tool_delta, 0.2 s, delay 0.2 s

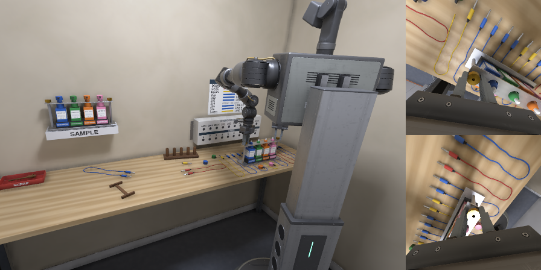R 581 516 1513, 0 100 1, 93 0 -36, 27. L 315 515 1371, 0 100 -1, 72 0 69, 27. Base. Camera 1477, 2 33 94, 100 -5 0

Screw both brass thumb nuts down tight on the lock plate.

R498498500500499613474 L503502500500501614473 B500500500
